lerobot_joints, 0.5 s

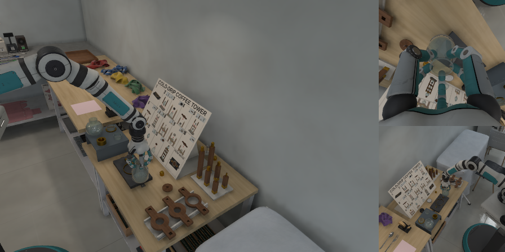R joints -12 68 74 0 38 -81, 671 132 155, 0 0 -100, -6 100 0, 43, tips 0 -30 146, 28 -9 147, 17 23 147, -17 24 147, -28 -10 147. Torso joints 860. Base. Camera 546 -853 1012, 30 79 -54, 95 -32 6
{"j1.pos": -12.1, "j2.pos": 68.0, "j3.pos": 74.1, "j4.pos": -0.1, "j5.pos": 37.5, "j6.pos": -81.5, "grip.pos": 27, "thumb_x.pos": 0.0, "thumb_y.pos": -29.8, "thumb_z.pos": 146.3, "index_x.pos": 28.1, "index_y.pos": -9.3, "index_z.pos": 146.6, "middle_x.pos": 17.1, "middle_y.pos": 23.0, "middle_z.pos": 146.6, "ring_x.pos": -17.3, "ring_y.pos": 24.0, "ring_z.pos": 146.8, "little_x.pos": -28.0, "little_y.pos": -9.9, "little_z.pos": 146.7, "t1.pos": 860.5, "forward.pos": 0.0, "left.pos": 0.0, "turn_left.pos": 0.0}

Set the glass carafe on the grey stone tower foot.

{"j1.pos": -21.8, "j2.pos": 68.8, "j3.pos": 71.9, "j4.pos": 0.2, "j5.pos": 39.3, "j6.pos": -73.4, "grip.pos": 18, "thumb_x.pos": 0.0, "thumb_y.pos": -13.6, "thumb_z.pos": 138.8, "index_x.pos": 4.2, "index_y.pos": -1.6, "index_z.pos": 134.1, "middle_x.pos": 3.0, "middle_y.pos": 3.3, "middle_z.pos": 134.6, "ring_x.pos": -2.4, "ring_y.pos": 3.1, "ring_z.pos": 134.2, "little_x.pos": -4.1, "little_y.pos": -0.8, "little_z.pos": 134.1, "t1.pos": 860.5, "forward.pos": 0.0, "left.pos": 0.0, "turn_left.pos": 0.0}
